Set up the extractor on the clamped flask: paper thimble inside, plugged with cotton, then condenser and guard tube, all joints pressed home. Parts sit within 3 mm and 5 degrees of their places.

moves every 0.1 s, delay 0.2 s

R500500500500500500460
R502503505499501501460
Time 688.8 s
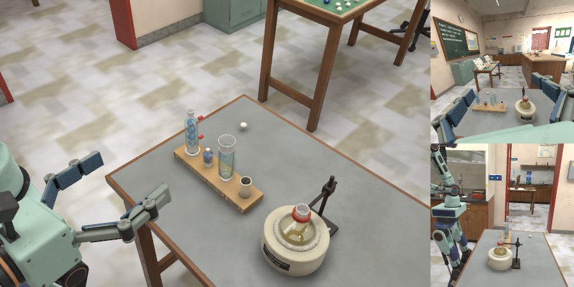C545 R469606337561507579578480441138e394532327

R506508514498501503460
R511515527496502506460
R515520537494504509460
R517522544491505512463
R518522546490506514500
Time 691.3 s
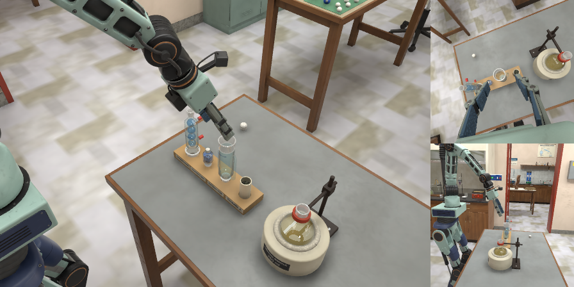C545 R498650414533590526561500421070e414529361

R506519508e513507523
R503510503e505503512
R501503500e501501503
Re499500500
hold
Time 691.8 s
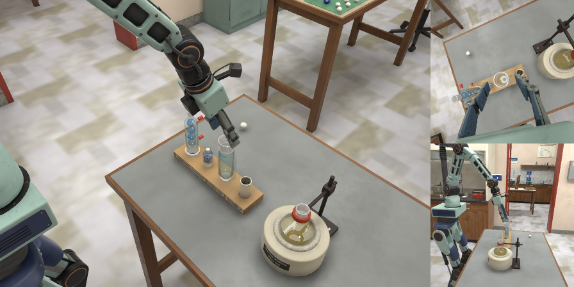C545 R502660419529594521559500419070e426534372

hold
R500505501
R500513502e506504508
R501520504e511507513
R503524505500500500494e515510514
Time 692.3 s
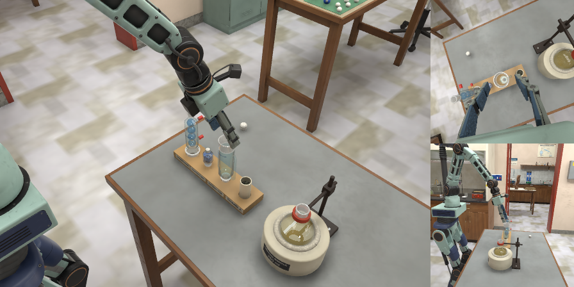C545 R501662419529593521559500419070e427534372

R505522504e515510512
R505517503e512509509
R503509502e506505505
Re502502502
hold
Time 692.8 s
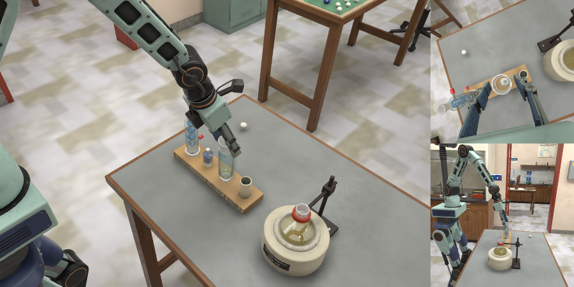C545 R503672421529593521559500419064e433539378

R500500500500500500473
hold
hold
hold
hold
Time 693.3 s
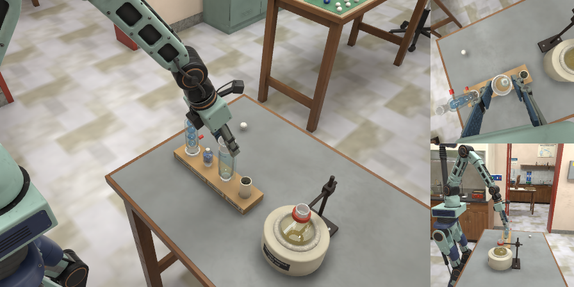C545 R503673421529593521559500419047e434539379

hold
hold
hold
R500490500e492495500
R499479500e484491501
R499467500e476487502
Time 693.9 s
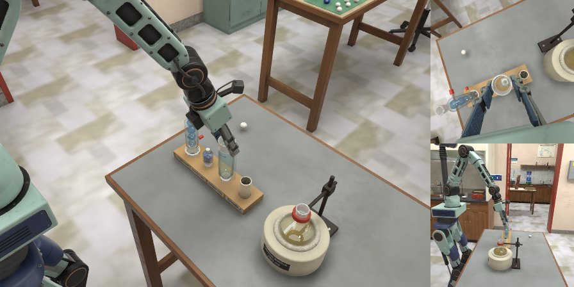C545 R503673421529593521559500419046e434539379

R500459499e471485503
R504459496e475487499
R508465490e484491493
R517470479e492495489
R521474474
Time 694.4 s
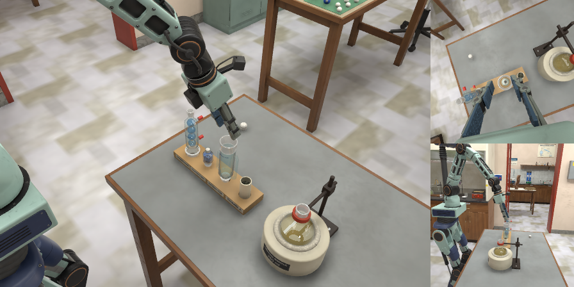C545 R504655421529593521559500419044e422533379

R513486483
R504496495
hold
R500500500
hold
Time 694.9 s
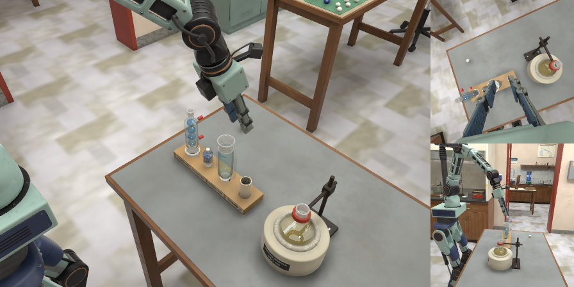C545 R511645412529593521559500419037e420532375

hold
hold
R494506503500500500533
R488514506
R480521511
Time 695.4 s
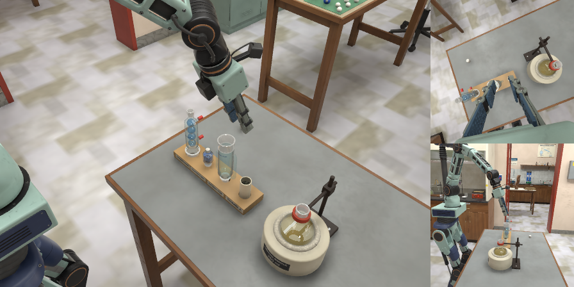C545 R511645412529593521559500419037e420532375

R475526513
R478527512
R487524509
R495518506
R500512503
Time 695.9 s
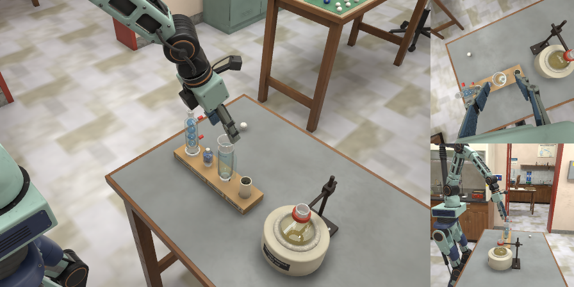C545 R501655417529593521559500419070e419532378

R502505501501499500500
hold
R500500500500500500500
hold
hold
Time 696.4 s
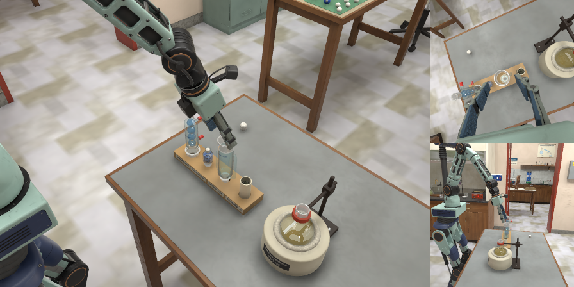C545 R500662419529593522559500420070e423533379

R502506500
R504513502
R506519504
R507521505500500500494
R505518504
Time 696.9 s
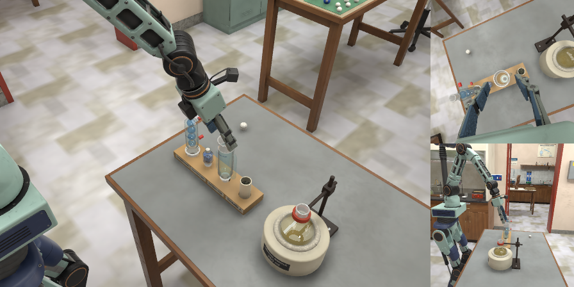C545 R500664419529593521559500420070e425535380

R504513503
R502506502
hold
hold
R499500500500500500473
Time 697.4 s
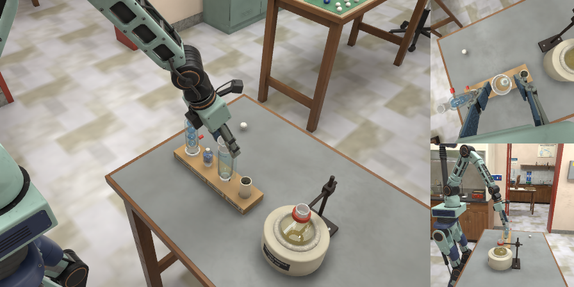C545 R503672421529593521559500419064e432539383

R500500500
hold
hold
hold
hold
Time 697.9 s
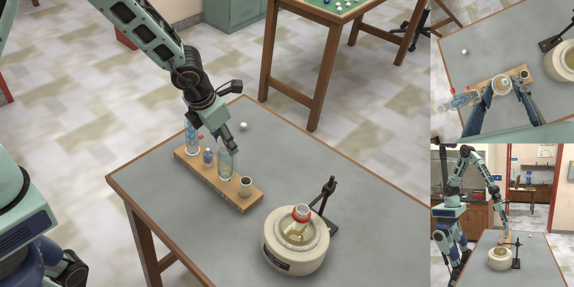C545 R503672421529593521559500420046e432539383

hold
hold
R500490500
R500479500
R500466500
R500460498
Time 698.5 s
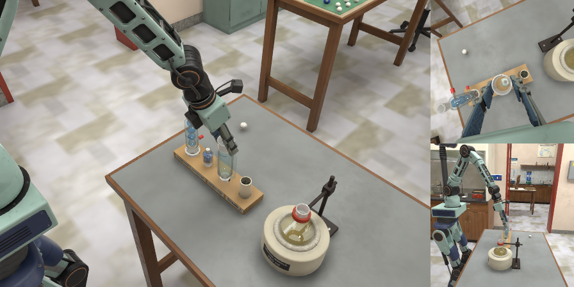C545 R503671421529593521559500419045e431538383

R503459495
R508464490
R517467479
R525470469
R530473462
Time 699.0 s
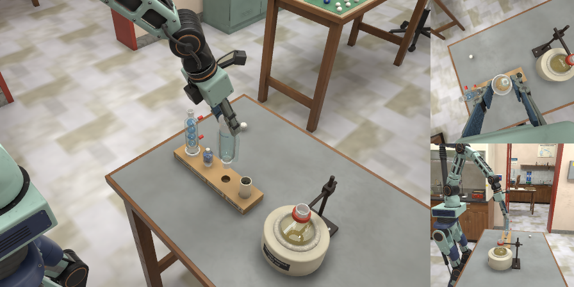C545 R504652419529593521559500419045e419532379

R532477460
R532479460
R532481460
R532483460
R532484460e519509486
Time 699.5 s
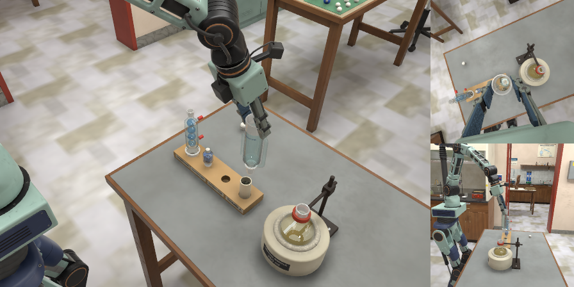C545 R520638400528593522559501420045e423532373

R532487459e521511485
R533489459e523513486
R528494466
R521499474
R512502485
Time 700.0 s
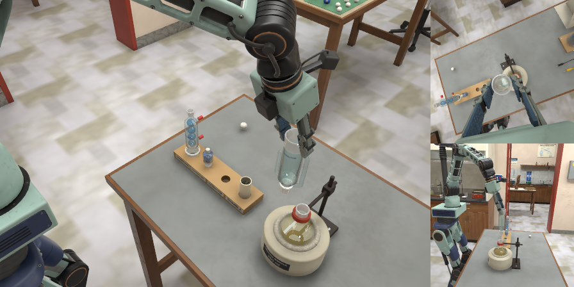C545 R539630379528593522559501420045e434538366

R506502492
hold
R500500500
hold
hold
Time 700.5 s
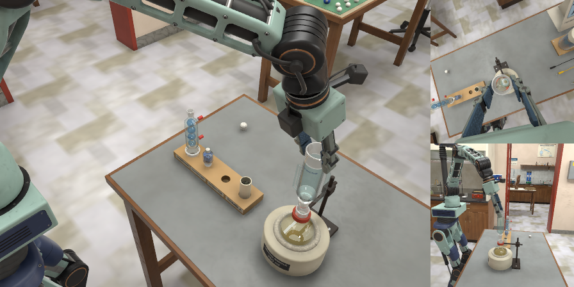C545 R545630371529593522559500420045e440542363

R501504501
R502509501
R502512501
R501511501
R499510500
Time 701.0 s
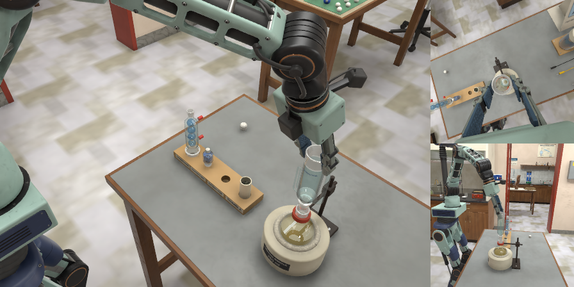C545 R546633371529593522559500420045e441543363

R500510500
R500510500
R500511500
R500509500
R500507500
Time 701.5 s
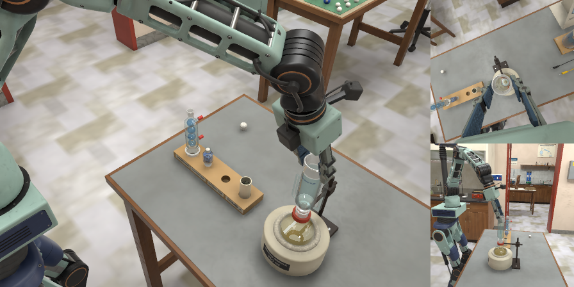C545 R546639372529593522559500420045e442544363

R500506500
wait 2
R500502500
R500499500
R500498499
hold
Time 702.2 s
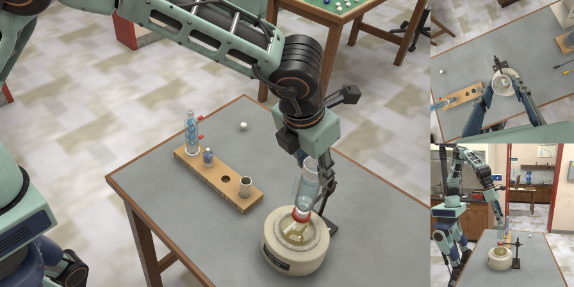C545 R546640372529593522559500419045e443544363

hold
R500498500499500500524
hold
hold
hold
hold
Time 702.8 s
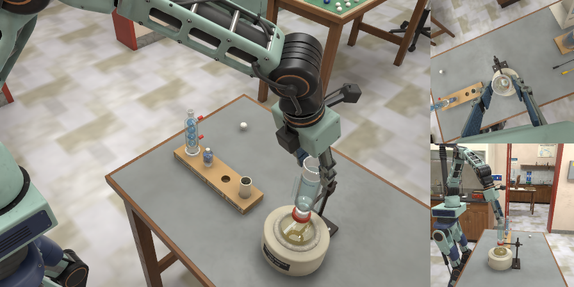C545 R546639371529593521559500419056e443544364

hold
hold
hold
R496490497
R492478495500500500476
R488467497
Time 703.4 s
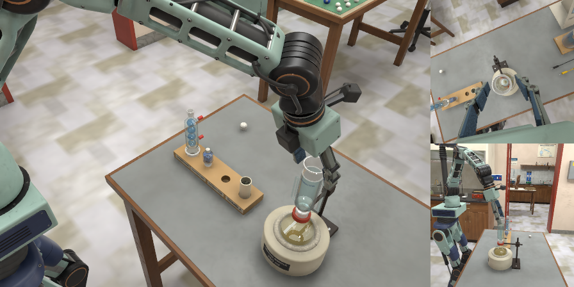C545 R545639371529593521559500420070e443544364

R484465503500499500500
R481474517500498500500
R479486532500497500500
R479500545500497501500
R481509550500497501500
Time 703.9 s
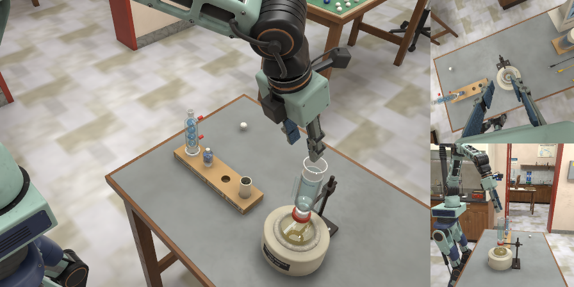C545 R537624375529593522561499421046e433537364

R484516551500496500500
R486520549501496500500e497499510
R487523550501496500500e501501510
R488524549500496500500
R488526549500496500500
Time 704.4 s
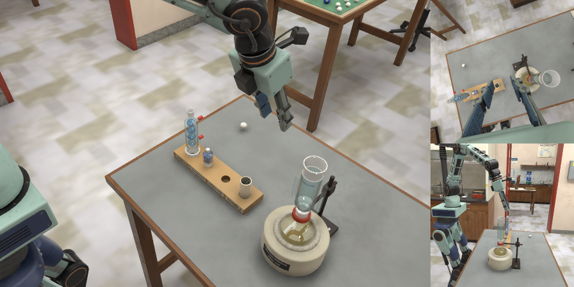C545 R527631401528593524566500425046e427534371

R489527548501496500500
R490528547501495500500
R491529547500495500500
R492530545500496500500
R492531544501496500500
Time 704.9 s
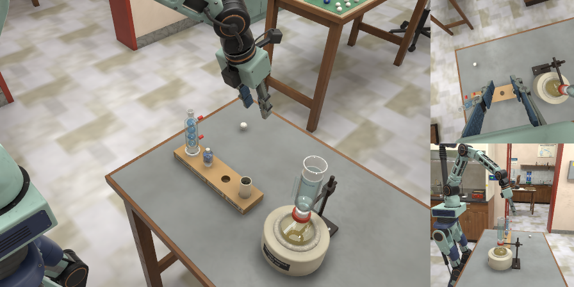C545 R521646427525593526572500431046e430537380

R493532544501496499500
R494533544501496499500
R494536544500495500500
R496536541500496500500
R497538540501496499500e516527522
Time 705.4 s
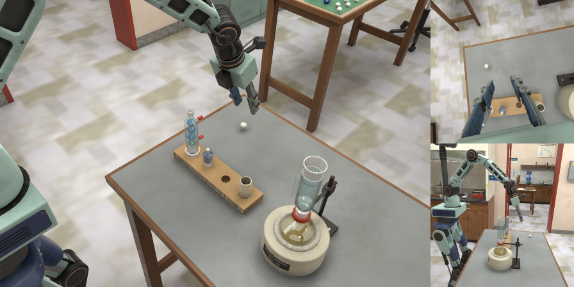C545 R516664451523593528577500436046e437546393

R498540539501496499500e517530522
R500542536501497500500e516534524
R502543533501497500500e514537523
R505542527501498499500e514537519
R507539521501498499500
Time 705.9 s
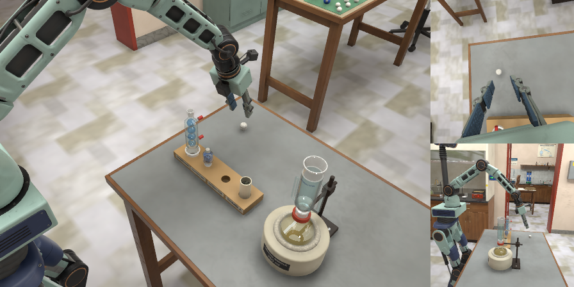C545 R514685472521593530581500442046e445562408

R506528512
R504516505
R502505502
R501502500
hold
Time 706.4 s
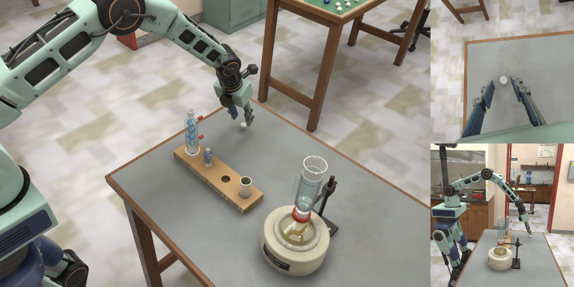C545 R517701480521593531583500444046e451578415

hold
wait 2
R502506501
R504512501
R504514502
R504511503
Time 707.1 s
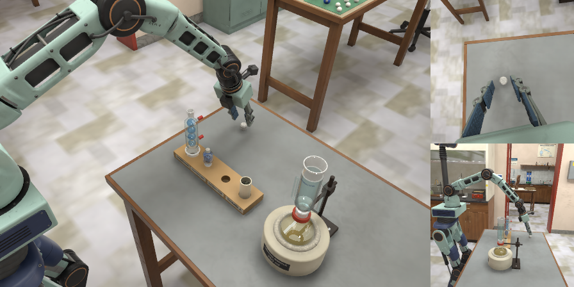C545 R517702480521593531583500444046e451579415

R502507502
hold
hold
hold
R500500500500500500475
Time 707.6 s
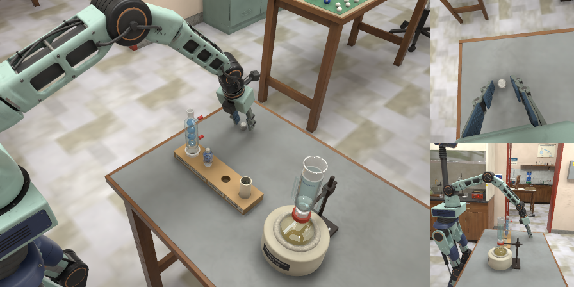C545 R519707481521593531583500444046e453584416

hold
hold
hold
hold
hold
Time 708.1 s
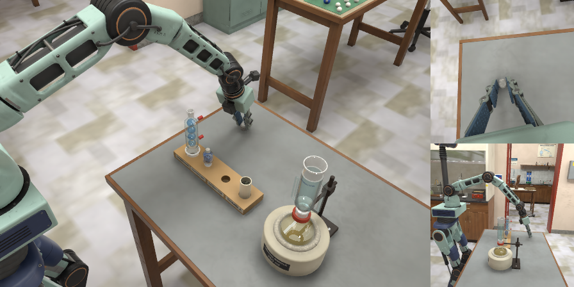C545 R519707481521593531583500444023e453584416

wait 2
R500490499
R499481496
R499474485
R498473471500499500500
R497474461500498500500
R497477455
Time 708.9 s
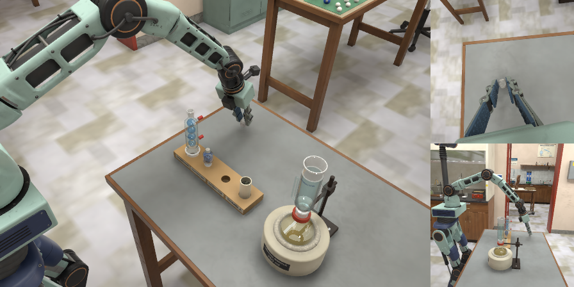C545 R518700478521593531583500444023e451578414

R497480453499498501500
R497483452499497501500e502476461
R496485451500497501500
R496486450500497501500
R496487450
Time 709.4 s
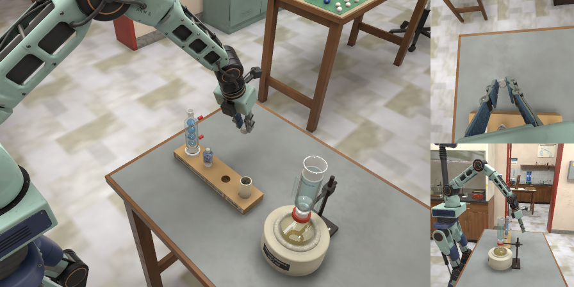C545 R517687455520593532585499447023e451561395

R497489450499498501500
R497491449499497501500
R496493450
R496496450500498500500
R496499452500498500500e496496463
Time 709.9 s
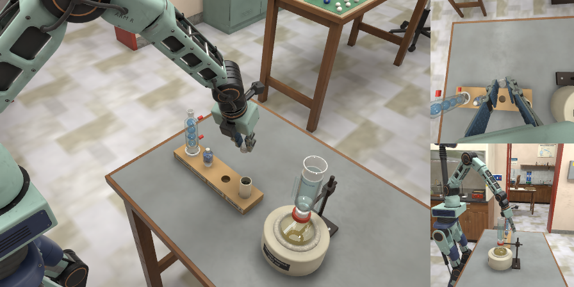C545 R516681428519593532587500451023e450551374

R497504461
R498508472
R499508485
R500506493
hold
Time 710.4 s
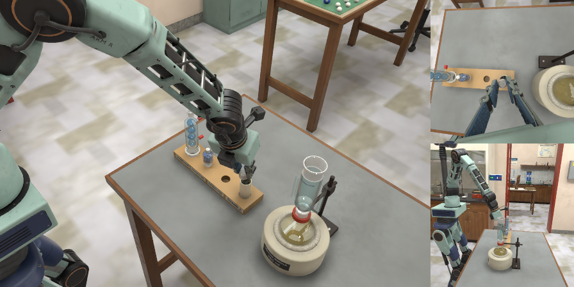C545 R514681405518593533588500453023e449550358

R500501499
R500500500
hold
R501500501
R503502506
R505504511
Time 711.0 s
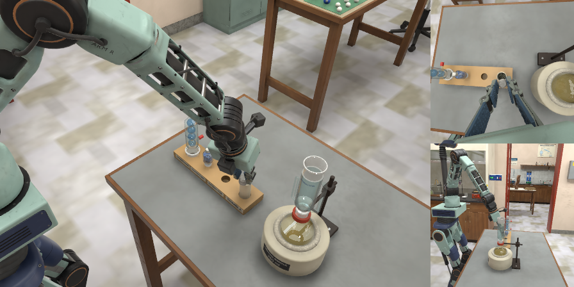C545 R514682403518593533588500453023e449550357

R505506511
R503507507
R502507502
R501507500
R500507500
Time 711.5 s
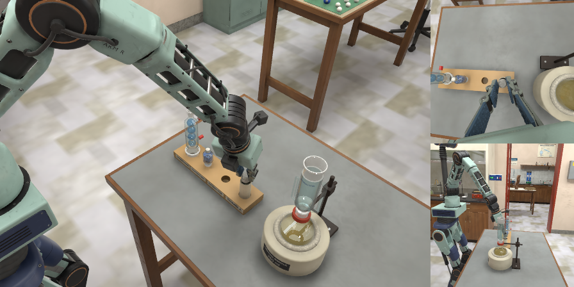C545 R516685407517593533588500453023e452553360

R500506500
R500504500
R500501500
hold
hold
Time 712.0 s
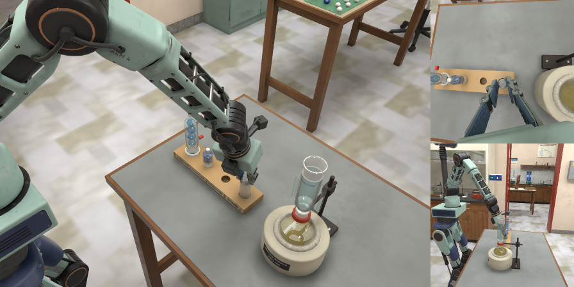C545 R516688407518593533588500453023e454555360

R500500500500500500523
hold
hold
hold
hold
hold
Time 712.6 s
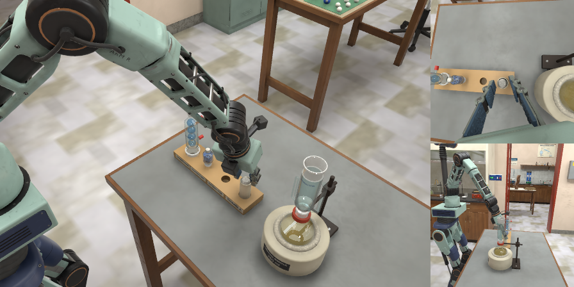C545 R516688407518593533588500453044e454555360

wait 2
R499504499
R499508498499500501494
R499509498
R500507500
R501504501
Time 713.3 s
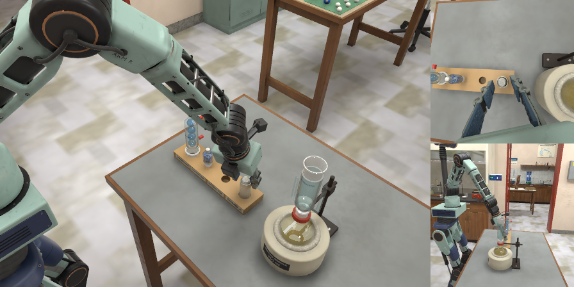C545 R516690407517593532588500453040e455556360

R501501501
hold
R500500499499500500491
hold
hold
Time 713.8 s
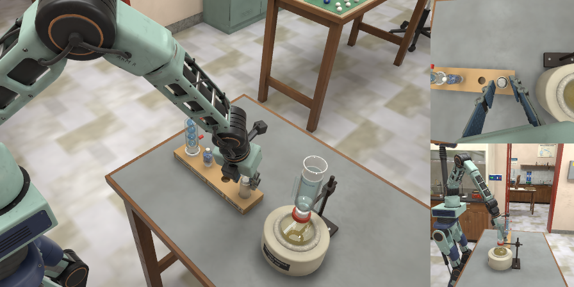C545 R516692407517593532588500453040e456557360

R500500500
R500500500500500500497
hold
R500500500500500500496
R500500500500500500509
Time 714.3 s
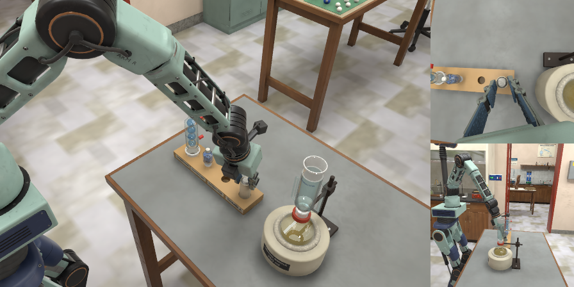C545 R516692407517593531588500453031e456557361

hold
hold
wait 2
R500491500
R500480500
R500468499500502500500
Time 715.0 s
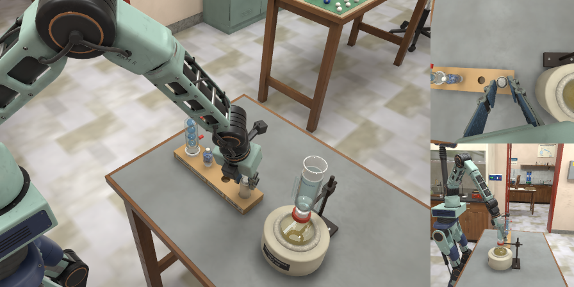C545 R516692407517593531588500453032e456557361

R501460498500505500500e477477501
R503453496500508500500e473475503
R505451492500510500500
R507449491501512500500
R508450490501513501500
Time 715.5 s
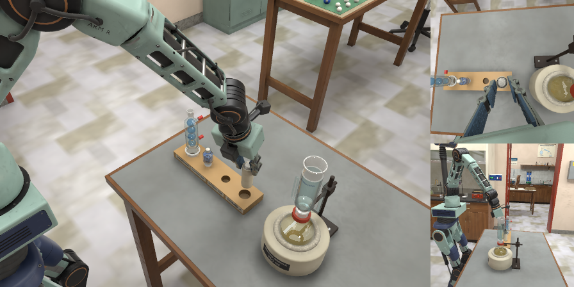C545 R517674406520593530585499447032e445546362

R510450487500514501500
R511451486500515500500
R511452485500515500500
R512452483500515500500
R514453481499515500500
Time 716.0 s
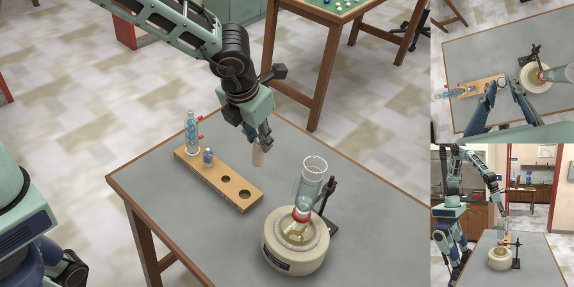C545 R521649400525593526571500429032e430536366

R516454480500514500500
R518457477500514500500
R520461473500513500500
R524469469500512500500e511504494
R526479466500511500500e516507492
